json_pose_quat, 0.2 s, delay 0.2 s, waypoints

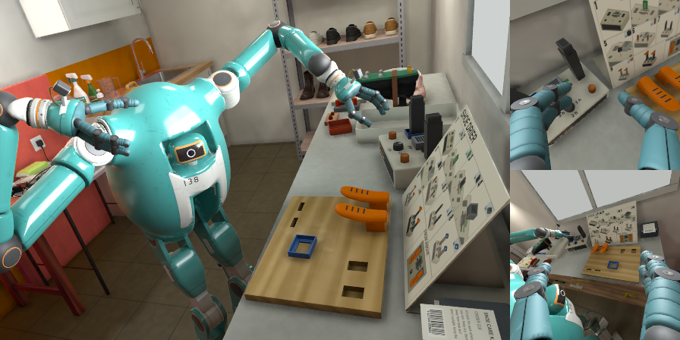R 295 -225 445, 54 76 -37, 68 -65 -34, 126, tips 0 -75 146, 12 74 147, -12 74 147. L 482 431 228, 74 4 -67, -7 -99 -14, 68, tips 0 43 145, 12 -42 146, -12 -42 147. Base. Camera 1030 -527 644, -69 57 -44, 70 69 -20
{"right": {"position": [0.295, -0.225, 0.445], "rotation": [0.346, -0.793, -0.238, -0.441], "gripper": 0.126, "thumb": [0.000, -0.075, 0.146], "index": [0.012, 0.074, 0.147], "middle": [-0.012, 0.074, 0.147]}, "left": {"position": [0.482, 0.431, 0.228], "rotation": [0.050, -0.912, 0.058, -0.404], "gripper": 0.068, "thumb": [0.000, 0.043, 0.145], "index": [0.012, -0.042, 0.146], "middle": [-0.012, -0.042, 0.147]}, "base": [0.000, 0.000, 0.000]}

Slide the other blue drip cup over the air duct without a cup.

{"left": {"position": [0.482, 0.381, 0.216], "rotation": [0.019, -0.905, 0.132, -0.403], "index": [0.012, -0.042, 0.147]}}
